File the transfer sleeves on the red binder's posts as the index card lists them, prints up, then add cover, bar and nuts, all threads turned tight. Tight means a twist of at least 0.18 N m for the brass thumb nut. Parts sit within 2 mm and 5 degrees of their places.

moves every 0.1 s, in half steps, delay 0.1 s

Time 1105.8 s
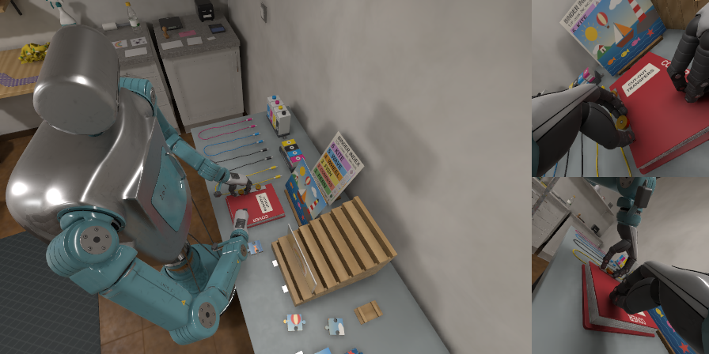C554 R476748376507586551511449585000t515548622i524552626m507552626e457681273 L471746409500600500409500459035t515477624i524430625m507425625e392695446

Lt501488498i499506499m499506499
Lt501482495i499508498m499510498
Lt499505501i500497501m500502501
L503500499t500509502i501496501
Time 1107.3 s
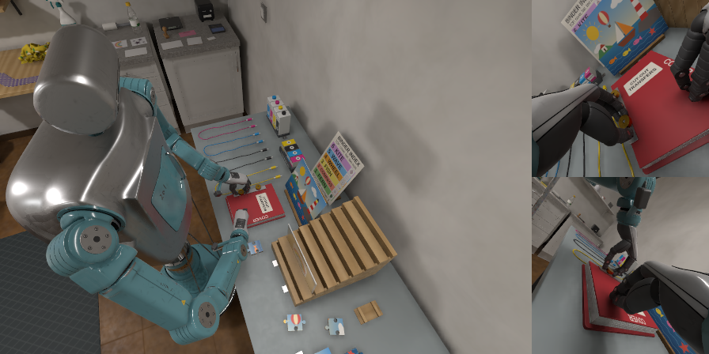C554 R476748377507586551511449585000t515548622i524552626m507552626e457681273 L471746409500600500408500460020t515468623i524434625m506434625e392695447

L500500500500498500500i498516495m499513495
Lt503475490
L500500500499502502500t503482493i498513496m500508497
L500500500497516501500t503484495i498512497m500507498
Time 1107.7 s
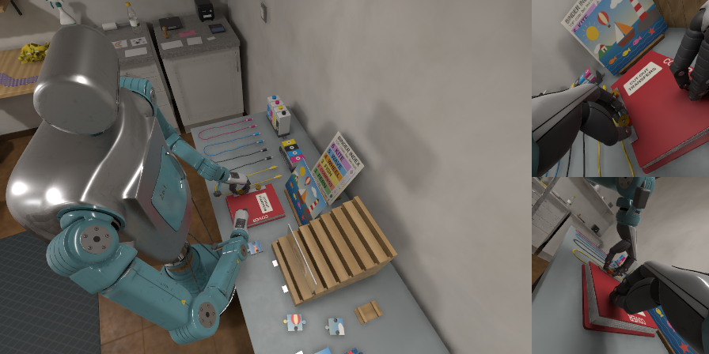C554 R476748377507586551511449585000t515548622i524552626m507552626e457681273 L471746409500600500409500460016t514467623i524434625m505436624e392695447

L502500501500528500500t503482494i498513497m500508497
L500500500500534500500t503483494i498512496m500507497
L501500498500536500500t502482493i498513496e513474548
L501500498498538499500t501479492i497515496m500508497
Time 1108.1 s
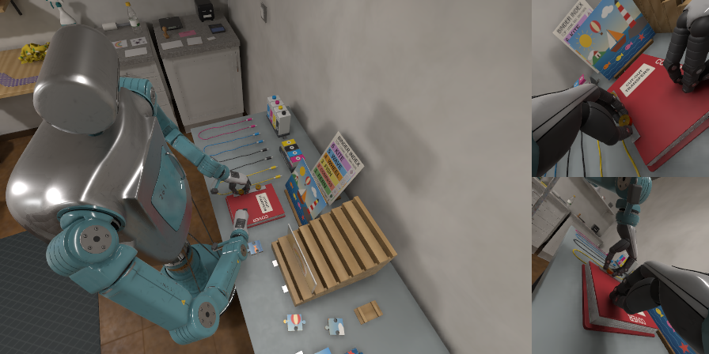C554 R476748377507586551511449585000t515548622i524552626m507552626e457681273 L471746409500600500402500478017t517467623i525434625m505437624e393691455

L501500498498538499500t500476490i497517495m501509496
L501500498500538500500t499475489i497517494m501510496
L502500496499538502500t498475490
L502500496499536502500
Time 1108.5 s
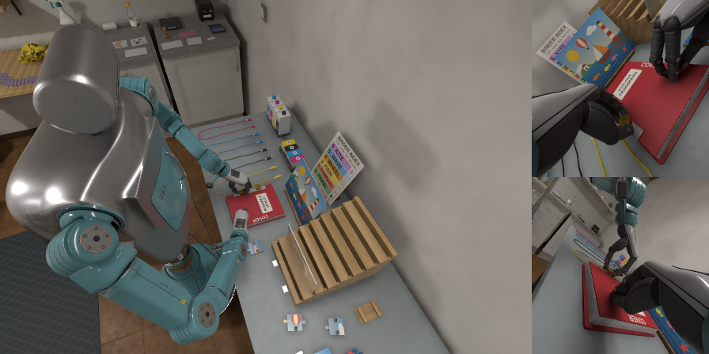C554 R476748377507586551511449585000t515548622i524552626m507552626e456681273 L471746409500600500400500505016t519467623i524434625m506437624e396685463

L502500496498532499500
L501500498498524499500
L500500496499514502500t495475489m500509496
L500500496
